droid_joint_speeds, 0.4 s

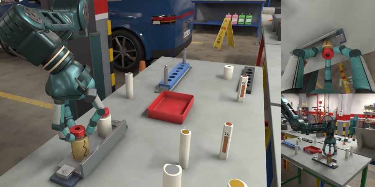R joints 45 34 64 40 -105 85, 458 -286 949, 0 0 -100, -52 -85 0, 35, tips 0 -27 151, 22 13 151, -22 13 151. Torso joints 803. Base. Camera 894 -466 1246, -69 59 -42, 66 75 -2

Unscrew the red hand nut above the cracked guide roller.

[-0.09, -0.45, 0.76, -0.48, 1.01, 1.88, 0.72, 0.000, 0.001, 0.001, -0.003, -0.001, 0.001, -0.001, 0.000, 0.000, 0.000, 0.000, 0.000, 0.000]
